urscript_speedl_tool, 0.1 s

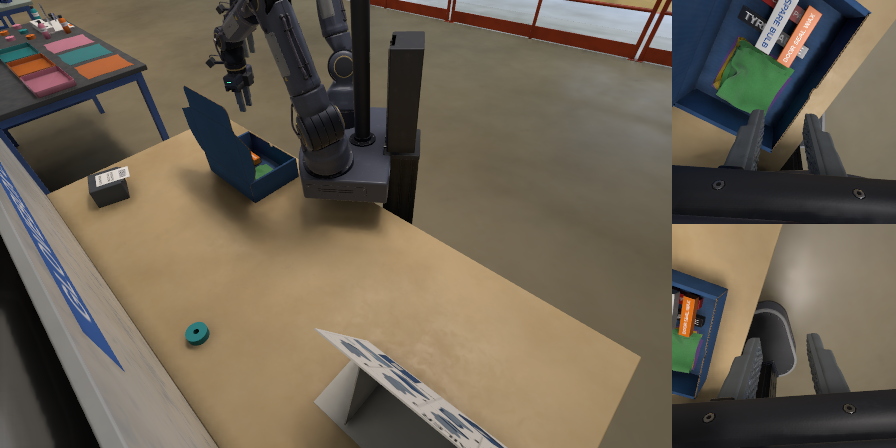R -368 527 1500, 0 100 0, 34 0 94, 38. L -351 604 1218, 0 100 1, 32 -1 95, 33. Base. Camera 1675, -4 70 71, 100 6 0

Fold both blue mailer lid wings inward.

speedl(in_tool([-0.002, -0.003, -0.002, 0.00, 0.00, 0.00]), a=5) # right
rq_move(168) # right
speedl(in_tool([-0.002, -0.001, -0.005, 0.00, 0.00, 0.00]), a=5) # left
rq_move(179) # left
set_base([-0.028, -0.138, 0.30])
